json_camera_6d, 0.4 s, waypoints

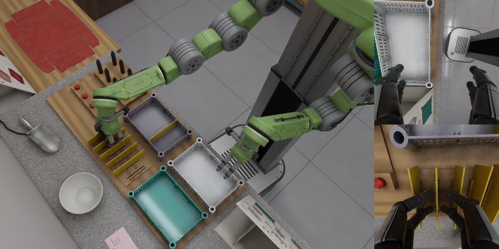R -302 51 1232, -14 53 83, 67 67 -32, 14, tips 18 -15 146, 18 15 146, -18 15 147, -18 -14 146. L 180 128 1142, -11 43 90, 74 -57 37, 126, tips 18 74 147, 18 -74 147, -18 -74 147, -18 74 147. Base. Camera 1184, 6 -48 -88
{"right": {"position": [-0.302, 0.051, 1.232], "rotation": [0.730, -0.513, 0.452, 0.669, 0.672, -0.317], "gripper": 0.014, "thumb": [0.018, -0.015, 0.146], "index": [0.018, 0.015, 0.146], "middle": [-0.018, 0.015, 0.147], "ring": [-0.018, -0.014, 0.146]}, "left": {"position": [0.180, 0.128, 1.142], "rotation": [-0.667, -0.700, 0.256, 0.737, -0.569, 0.365], "gripper": 0.126, "thumb": [0.018, 0.074, 0.147], "index": [0.018, -0.074, 0.147], "middle": [-0.018, -0.074, 0.147], "ring": [-0.018, 0.074, 0.147]}, "base": [0.000, 0.000, 0.000]}

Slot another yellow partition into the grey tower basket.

{"right": {"position": [-0.301, 0.051, 1.232], "rotation": [0.730, -0.513, 0.452, 0.669, 0.672, -0.318], "gripper": 0.006, "thumb": [0.018, -0.011, 0.146], "index": [0.018, 0.010, 0.146], "middle": [-0.018, 0.010, 0.147], "ring": [-0.018, -0.010, 0.146]}, "left": {"position": [0.181, 0.128, 1.142], "rotation": [-0.667, -0.700, 0.256, 0.737, -0.569, 0.365], "gripper": 0.126, "thumb": [0.018, 0.074, 0.147], "index": [0.018, -0.074, 0.147], "middle": [-0.018, -0.074, 0.147], "ring": [-0.018, 0.074, 0.147]}, "base": [0.000, 0.000, 0.000]}
